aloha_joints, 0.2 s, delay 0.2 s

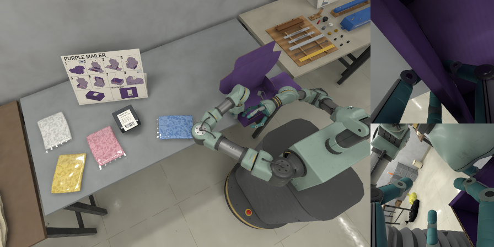R joints 48 28 -57 129 -119 53 -26, 347 109 919, -3 96 -27, 5 -26 -96, 74, tips 0 -45 147, 39 25 148, -38 22 147. L joints 80 35 -79 114 -133 114 -48, 444 122 818, 1 -8 -100, 4 -100 8, 12, tips 0 27 143, 5 5 147, -7 4 148. Torso joints 247. Base. Camera 26 657 1978, 39 -20 -90, -46 -89 0
[1.390, 0.613, -1.385, 1.986, -2.323, 1.992, -0.833, 0.09, 0.000, 0.027, 0.143, 0.005, 0.005, 0.147, -0.007, 0.004, 0.148, 0.835, 0.482, -0.997, 2.256, -2.071, 0.916, -0.448, 0.52, 0.000, -0.045, 0.147, 0.039, 0.025, 0.148, -0.038, 0.022, 0.147, 0.247, 0.000, 0.000, 0.000]

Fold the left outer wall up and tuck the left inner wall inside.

[1.403, 0.608, -1.358, 1.999, -2.325, 2.042, -0.845, 0.26, 0.000, 0.045, 0.145, 0.022, -0.008, 0.146, -0.024, -0.008, 0.147, 0.843, 0.742, -0.811, 2.217, -1.594, 0.973, -0.771, 0.58, 0.000, -0.045, 0.147, 0.041, 0.037, 0.146, -0.039, 0.022, 0.147, 0.247, 0.000, 0.000, 0.000]
